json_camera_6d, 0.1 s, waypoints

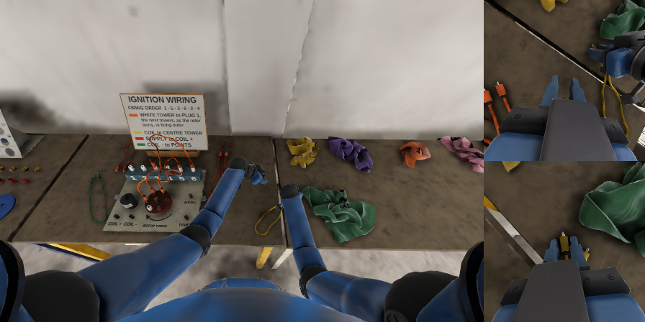R 262 170 955, 31 18 94, 82 45 -35, 25. L 108 88 907, 54 31 79, 41 72 -56, 26. Base. Head 0 52. Camera 849, 0 -62 -79
{"right": {"position": [0.262, 0.170, 0.955], "rotation": [0.487, -0.873, 0.005, 0.818, 0.454, -0.354], "gripper": 0.025}, "left": {"position": [0.108, 0.088, 0.907], "rotation": [0.739, -0.621, -0.261, 0.407, 0.721, -0.561], "gripper": 0.026}, "base": [0.000, 0.000, 0.000], "head": [0.001, 0.908]}

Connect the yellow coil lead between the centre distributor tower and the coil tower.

{"right": {"position": [0.262, 0.170, 0.954], "rotation": [0.487, -0.873, 0.005, 0.817, 0.454, -0.355], "gripper": 0.000}, "left": {"position": [0.108, 0.088, 0.907], "rotation": [0.732, -0.631, -0.258, 0.415, 0.713, -0.565], "gripper": 0.026}, "base": [0.000, 0.000, 0.000], "head": [0.009, 0.910]}
